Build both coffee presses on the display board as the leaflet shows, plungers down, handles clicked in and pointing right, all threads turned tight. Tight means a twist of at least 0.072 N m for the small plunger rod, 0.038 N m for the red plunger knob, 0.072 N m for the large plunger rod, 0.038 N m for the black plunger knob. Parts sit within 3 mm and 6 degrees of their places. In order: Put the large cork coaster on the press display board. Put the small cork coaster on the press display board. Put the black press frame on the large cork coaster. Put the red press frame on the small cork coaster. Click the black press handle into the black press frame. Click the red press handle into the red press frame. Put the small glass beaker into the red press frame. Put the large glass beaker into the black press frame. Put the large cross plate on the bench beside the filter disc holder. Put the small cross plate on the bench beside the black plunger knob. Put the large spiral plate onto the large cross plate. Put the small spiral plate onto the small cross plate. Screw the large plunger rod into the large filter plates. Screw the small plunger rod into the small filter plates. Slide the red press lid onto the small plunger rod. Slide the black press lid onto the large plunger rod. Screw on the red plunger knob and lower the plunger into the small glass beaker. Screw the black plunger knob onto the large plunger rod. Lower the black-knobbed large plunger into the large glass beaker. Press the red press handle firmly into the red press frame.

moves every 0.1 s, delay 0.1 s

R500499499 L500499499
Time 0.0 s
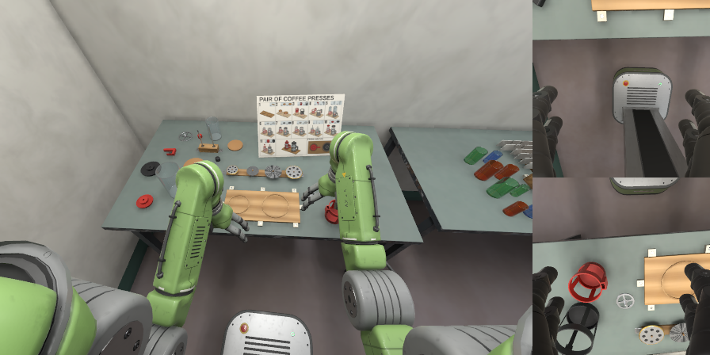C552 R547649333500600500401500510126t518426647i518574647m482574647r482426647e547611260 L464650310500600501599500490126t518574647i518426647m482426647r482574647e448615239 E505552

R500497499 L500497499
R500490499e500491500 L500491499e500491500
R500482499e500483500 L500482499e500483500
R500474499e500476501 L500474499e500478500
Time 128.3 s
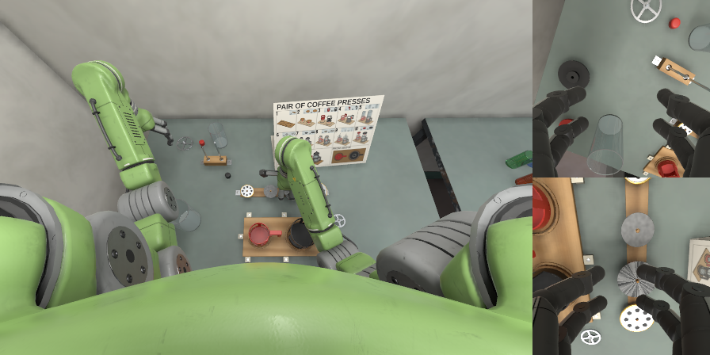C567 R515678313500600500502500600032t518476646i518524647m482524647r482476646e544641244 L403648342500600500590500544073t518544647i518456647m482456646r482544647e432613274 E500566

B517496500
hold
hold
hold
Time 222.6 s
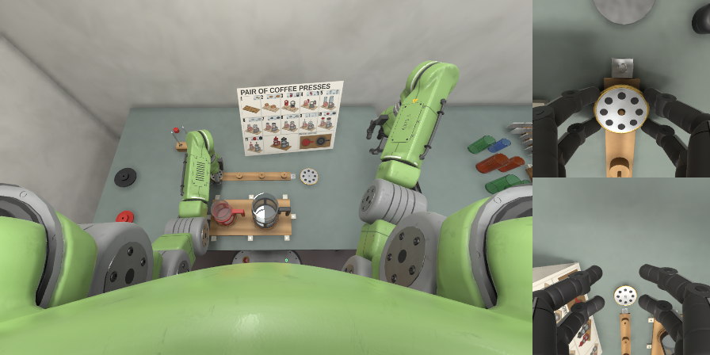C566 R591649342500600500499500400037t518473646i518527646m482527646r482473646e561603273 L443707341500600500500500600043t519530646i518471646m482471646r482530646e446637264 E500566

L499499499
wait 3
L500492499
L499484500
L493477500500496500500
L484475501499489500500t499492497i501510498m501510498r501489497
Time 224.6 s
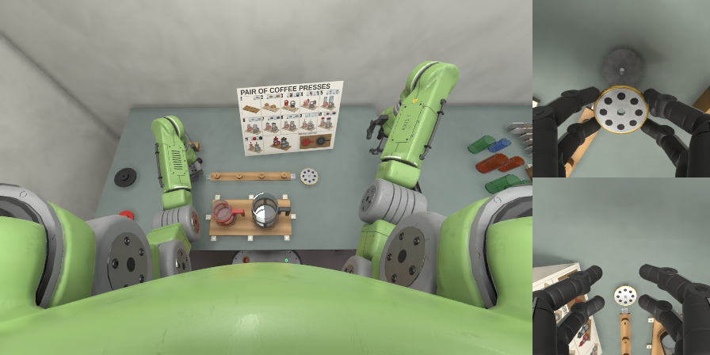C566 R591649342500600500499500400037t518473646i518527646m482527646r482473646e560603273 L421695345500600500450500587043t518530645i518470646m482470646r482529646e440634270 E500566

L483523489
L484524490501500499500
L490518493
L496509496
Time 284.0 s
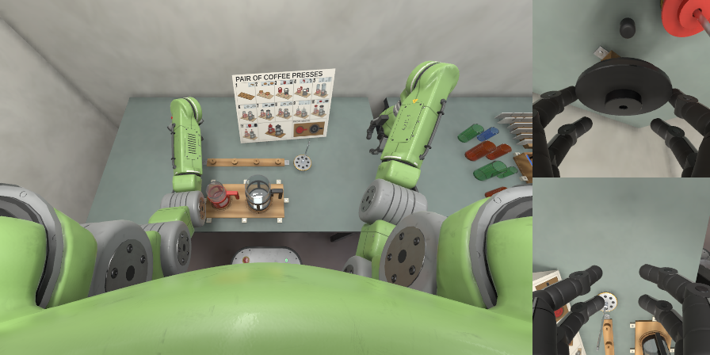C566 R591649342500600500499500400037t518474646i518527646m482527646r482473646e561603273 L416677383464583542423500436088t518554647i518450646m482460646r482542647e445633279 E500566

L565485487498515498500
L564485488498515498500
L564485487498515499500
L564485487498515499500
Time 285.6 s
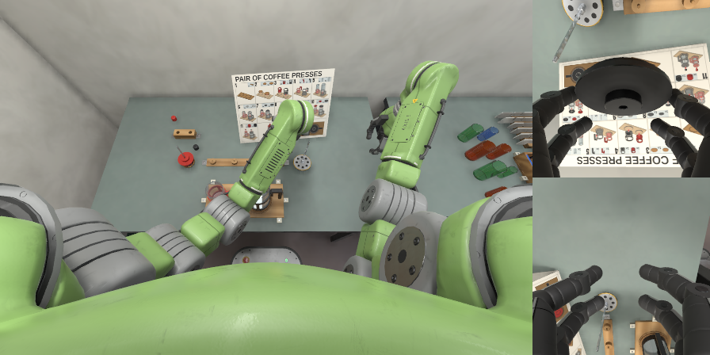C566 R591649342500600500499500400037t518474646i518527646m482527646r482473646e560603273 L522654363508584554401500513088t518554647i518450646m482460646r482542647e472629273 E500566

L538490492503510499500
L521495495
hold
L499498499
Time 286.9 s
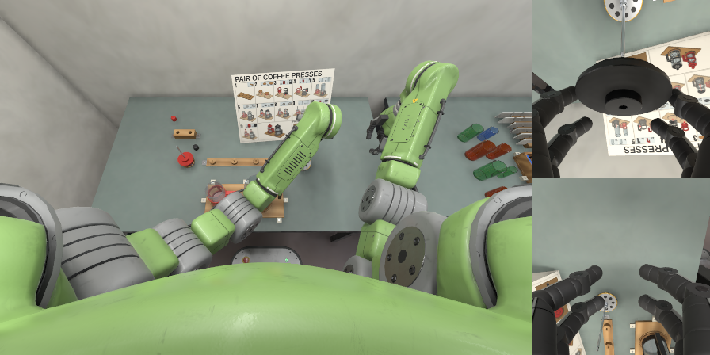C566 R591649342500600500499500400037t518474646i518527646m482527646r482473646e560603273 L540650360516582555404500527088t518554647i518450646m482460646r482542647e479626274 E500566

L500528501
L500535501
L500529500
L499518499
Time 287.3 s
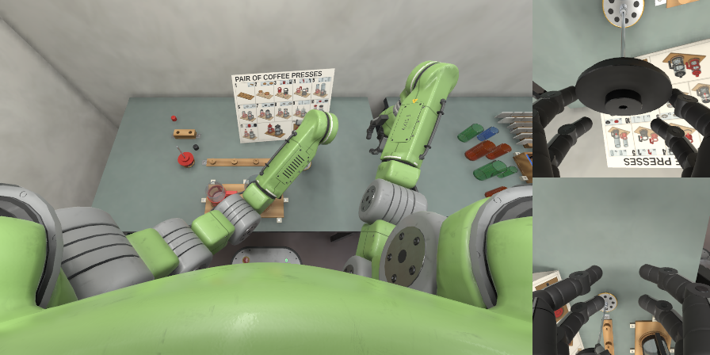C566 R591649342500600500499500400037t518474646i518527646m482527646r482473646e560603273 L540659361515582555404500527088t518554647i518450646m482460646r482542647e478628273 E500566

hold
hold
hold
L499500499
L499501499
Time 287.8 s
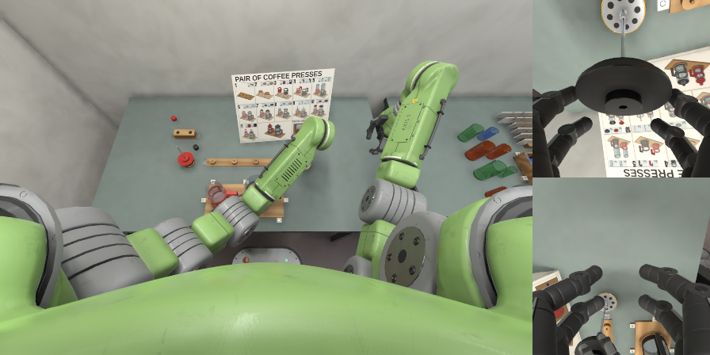C566 R591649342500600500499500400037t518474646i518527646m482527646r482473646e560603273 L540664361516582555404500527088t518554647i518450646m482460646r482542647e477629272 E500566

L499503499
L499506499
L499508498
L499507498
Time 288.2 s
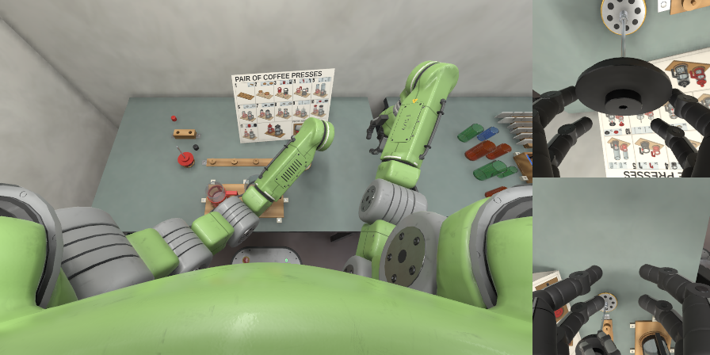C566 R591649342500600500499500400037t518474646i518527646m482527646r482473646e560603273 L540665361516582555404500527088t518554647i518450646m482460646r482542647e477630272 E500566

L499504499
hold
L499500499501500500500
hold
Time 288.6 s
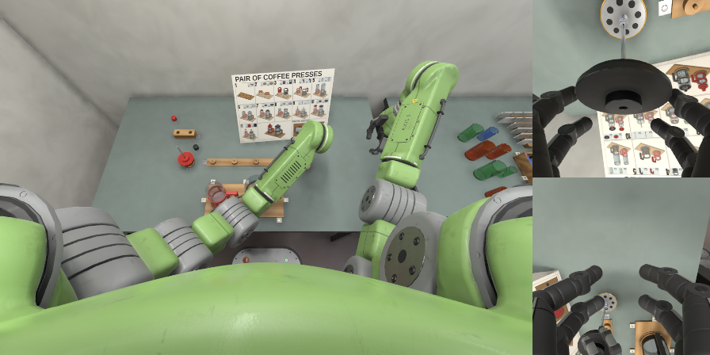C566 R591649342500600500499500400037t518474646i518527646m482527646r482473646e560603273 L540668361516582555404500527088t518554647i518450646m482460646r482542647e477630272 E500566

hold
L499511499
L499525499
L498535499
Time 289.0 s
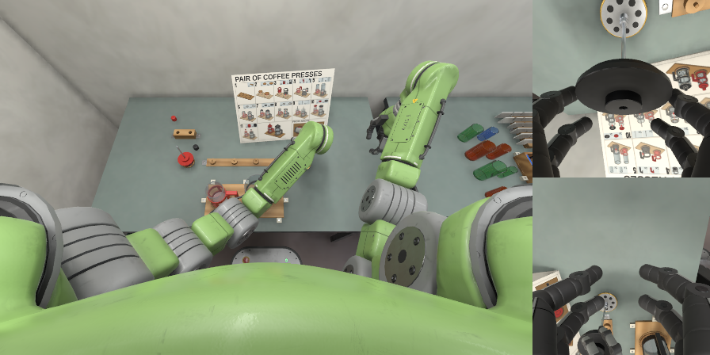C566 R591649342500600500499500400037t518474646i518527646m482527646r482473646e560603273 L540669361516581556404500527088t518554647i518450646m482460646r482542647e476631271 E500566

L499537499
L499538499
L499537499
L499536499
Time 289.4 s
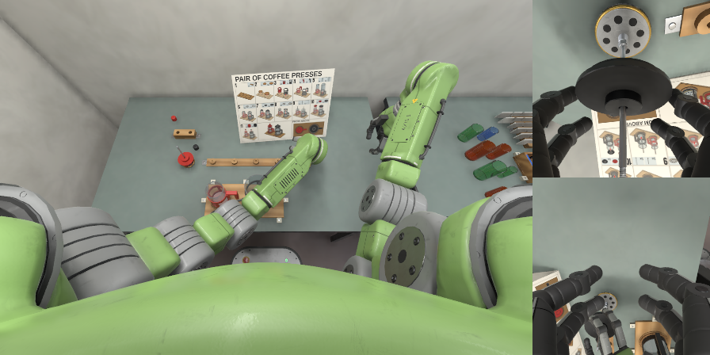C566 R591649342500600500499500400037t518474646i518527646m482527646r482473646e560603273 L540684361515582556404500527088t518554647i518450646m482460646r482542647e476632271 E500566

L498536498
L499527498
L499518498t500497500i500505500
L499507499t500499500i500502500
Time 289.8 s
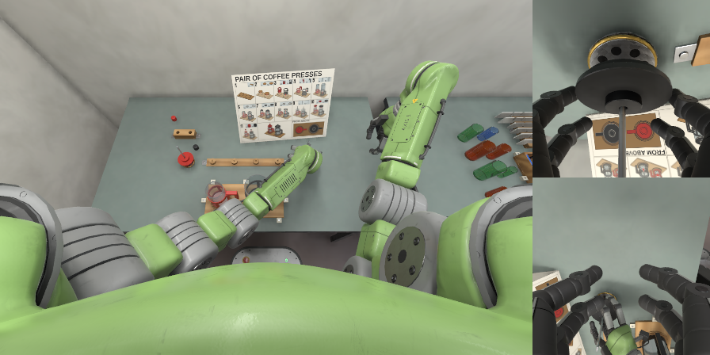C566 R591649342500600500499500400037t518474646i518527646m482527646r482473646e560603273 L540699360515582556404500526088t518554647i518450646m482460646r482542647e477632272 E500566

Lt500501500i500499500
L499499499t500501500i500499500m500498500r500502500
Lt500502500i500498500m500497500r500503500
Lt500503500i500497500m500496500r500504500
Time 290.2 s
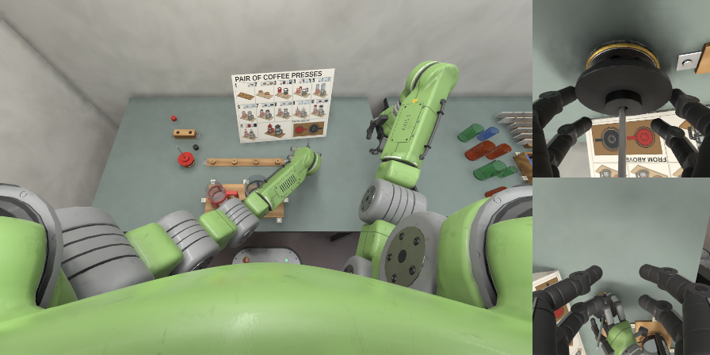C566 R591649342500600500499500400037t518474646i518527646m482527646r482473646e560603273 L540701361516581556404500527091t518556646i518448646m482459646r482542647e477632272 E500566

Lt500505500i500495500m500492500r500508500
Lt500507500i500490500m500483500r500515500
Lt500507500i500489500m500482500r500516500
Lt500503500i500494500
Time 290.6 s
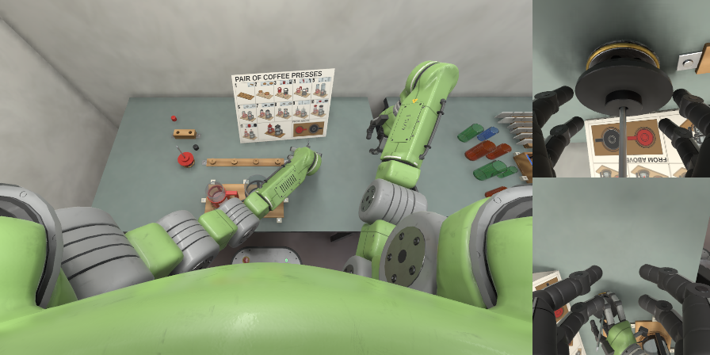C566 R591649342500600500499500400037t518474646i518527646m482527646r482473646e560603273 L540701361516582556404500527106t518562647i518440646m482447647r482554647e477632272 E500566

Lt500499500i500499500
hold
hold
Lr500501500
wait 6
L498497497
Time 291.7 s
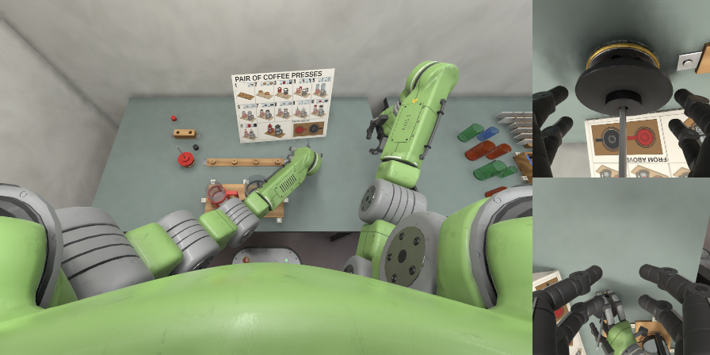C566 R591649342500600500499500400037t518474646i518527646m482527646r482473646e560603273 L540701361516582556404500527109t518562647i518437646m482438647r482562647e477632272 E500566

L497487490
L495475483
L493466477
L492462476498500501500t500497500i500503500m500503500r500498500
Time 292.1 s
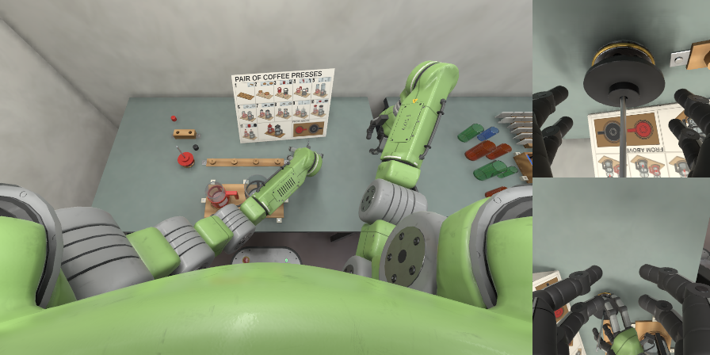C566 R591649342499600500499500400037t518474646i518527646m482527646r482473646e560603273 L539694356516581556404500527109t518562647i518437646m482438647r482562647e474634268 E500566

L494461484490500503500t500491500i500509500m500509500r500492500
L498460496481500506500t500488500i500512500m500512500r500489500
L501453503471500508500i500512500m500512500r500489500
L502447505466500510500t500494500i500512500m500512500r500489500
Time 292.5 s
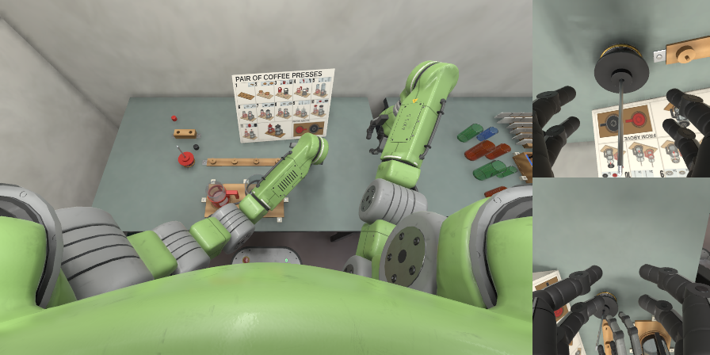C566 R591649342500600500499500400037t518474646i518527646m482527646r482473646e561603274 L537679351511591541404500527089t518552647i518447646m482448647r482554647e475633269 E500566

L502449504468500509500t500496500i500512500m500512500r500489500
L500461502475500507500t500495500i500512500m500512500r500489500
L498476499485499504500t500493500i500512500m500512500r500488500
Lt500492500i500512500m500512500r500488500
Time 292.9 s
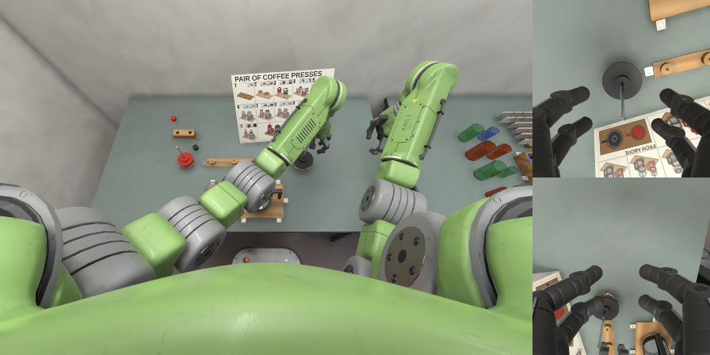C567 R591649342500600500499500400037t518474646i518527646m482527646r482473646e560603272 L537662351500600503404500527069t518546647i518461646m482462647r482541647e487613288 E500566

Lt500492500i500510500m500505500r500488500
Lt500489500i500505500m500505500r500495500
Lt500488500i500503500m500504500r500495500
Lt500498500i500504499m500505499r500495499
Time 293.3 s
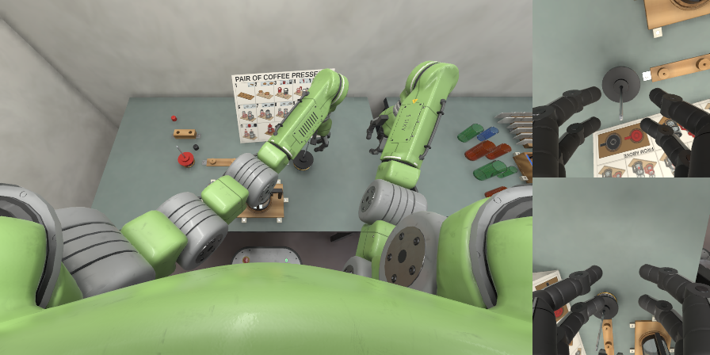C566 R591649342500600500499500400037t518474646i518527646m482527646r482473646e560603273 L537661351500600500404500527047t518534647i518471647m482470647r482530647e489609292 E500566

Lt500496499i500511498m500511498r500488498
Lt500499500i500500501m500501500r500499500
Lt500494499i500504499m500504499r500496499
Lt500497500i500495501m500495501r500505501
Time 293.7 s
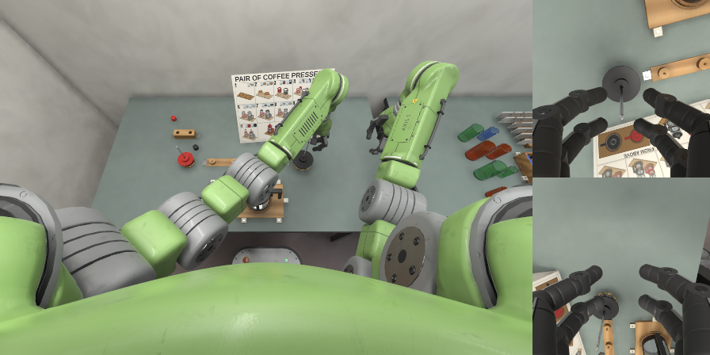C566 R591649342500600500499500400037t518474646i518527646m482527646r482473646e560603273 L537661351500600500404499527037t518529646i518477646m482477646r482523646e488609291 E500566

hold
Lt500500501m500496501
hold
hold
hold
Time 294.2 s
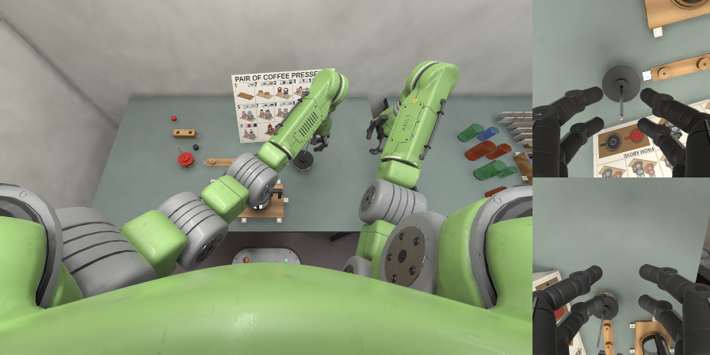C566 R591649342500600500499500400037t518474646i518527646m482527646r482473646e560603273 L537661351500600500404499527038t518527647i518473647m482473646r482527647e488609291 E500566

hold
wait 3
B501502500
B505508500
B510518499
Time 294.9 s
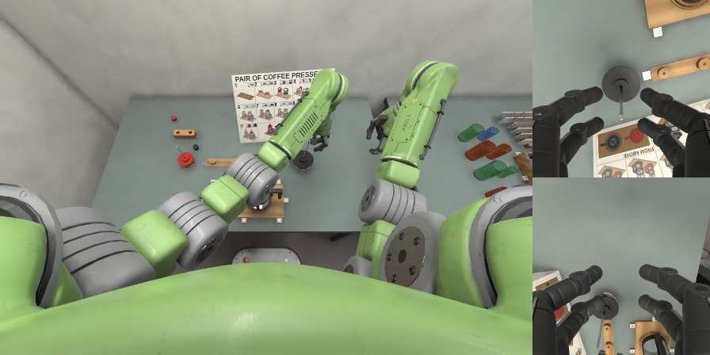C566 R591649342499600500499500400037t518474646i518527646m482527646r482473646e560603273 L537661351499600500404499527038t518527647i518473647m482473646r482527647e488609292 E500566

B516528499
B521537499
B526544500
B529551499
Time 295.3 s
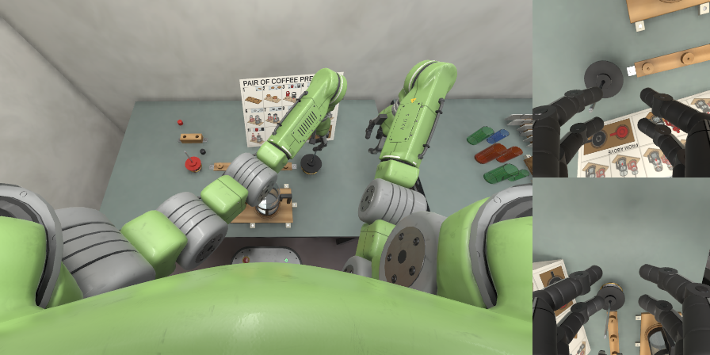C566 R589649343499600500499500400037t518474646i518527646m482527646r482473646e560603273 L536661352499600501404499527038t518527647i518473647m482473646r482527647e488609291 E500566

B532556499
B534560499
B535562499
B535562499
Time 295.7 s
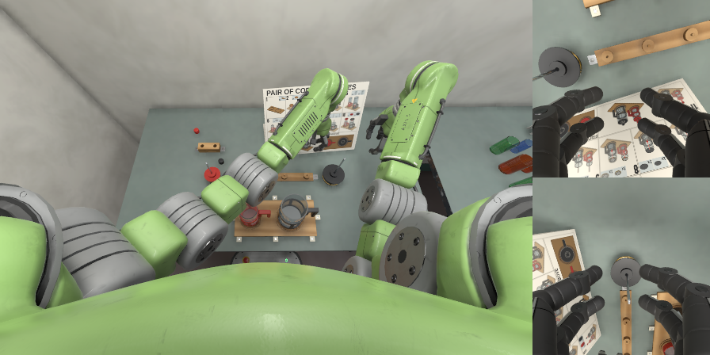C566 R591649342499600500499500400037t518474646i518527646m482527646r482473646e563603271 L537661351500600500404499527038t518527647i518473647m482473646r482527647e491609290 E500566

B535561499
B533558499
B531553499
B527547499
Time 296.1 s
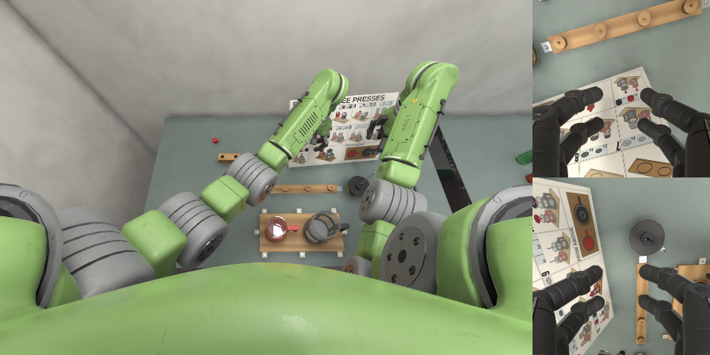C567 R591649342500600500499500400037t518474646i518527646m482527646r482473646e564603271 L538661350500600500404500527038t518527647i518473647m482473646r482527647e492609289 E500566

B523540499
B518532499
B514523499
B508514500
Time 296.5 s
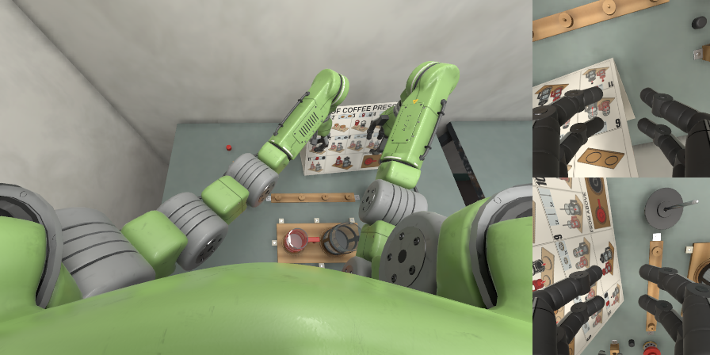C567 R592648341500600500499500400037t518474646i518527646m482527646r482473646e563603271 L538661350500600500404500527038t518527647i518473647m482473646r482527647e491609290 E500566

hold
hold
hold
hold
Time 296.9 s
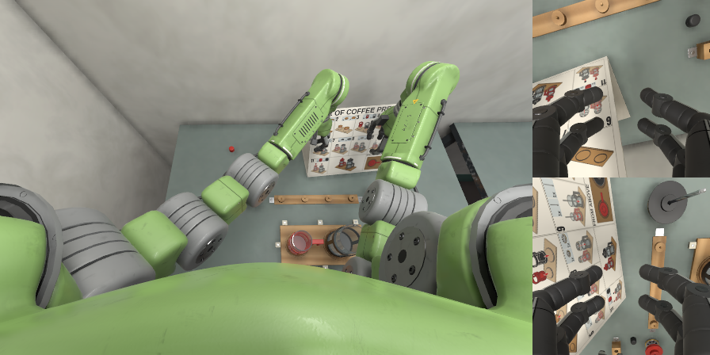C566 R591649342500600500499500400037t518474646i518527646m482527646r482473646e560603272 L538661350500600500404500527038t518527647i518473647m482473646r482527647e489609291 E500566

hold
hold
hold
hold
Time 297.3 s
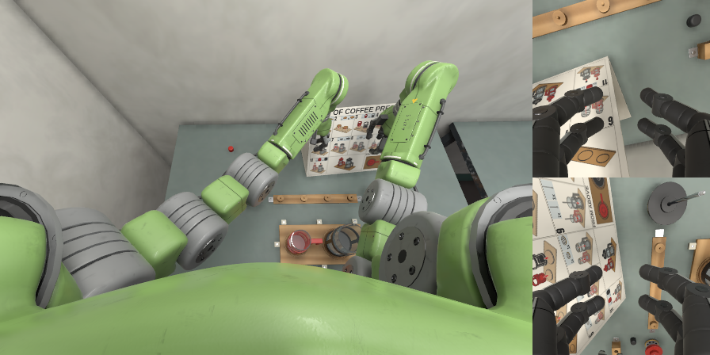C566 R591649342500600500499500400037t518474646i518527646m482527646r482473646e560603273 L537661351500600500404500527038t518527647i518473647m482473646r482527647e488609291 E500566

hold
hold
L485505502500491500500
L468511508500481500500
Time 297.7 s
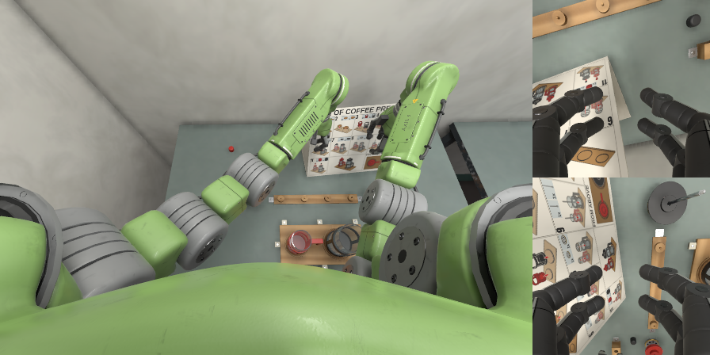C566 R591649342500600500499500400037t518474646i518527646m482527646r482473646e560603273 L537661351500600500403499526038t518527647i518473647m482473646r482527647e488609291 E500566

L452518512500472500500
L444521515500467499500
L441523515500465500500
L441523515500464500500
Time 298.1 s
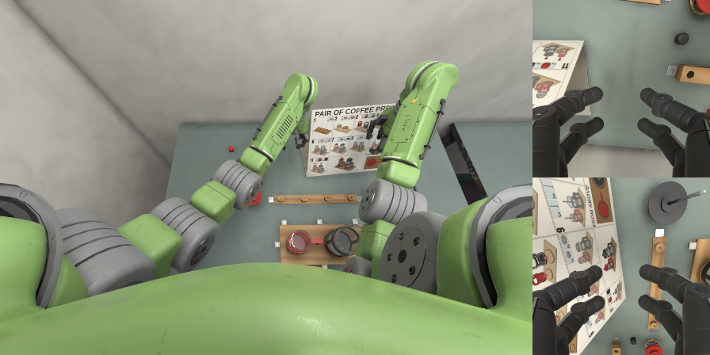C566 R591649342500600500499500400037t518474646i518527646m482527646r482473646e560603273 L518669356500600500401500485038t518527647i518473647m482473646r482527647e479616291 E500566

L442522515501464500500
L442523515501465500500
L442522515500465501500
L441523515500464501500
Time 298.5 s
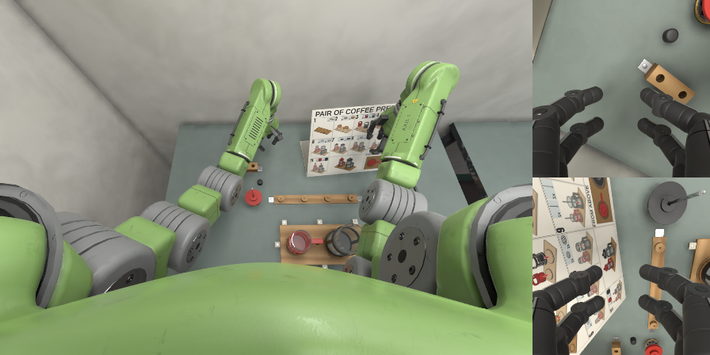C566 R591649342499600500499500400037t518474646i518527646m482527646r482473646e560603273 L494678363500600500421500439038t518527647i518473647m482473646r482527647e467622291 E500566

L441523515500464500500
L441523515501464500500
L442522515501464500500
L444521515501465501500
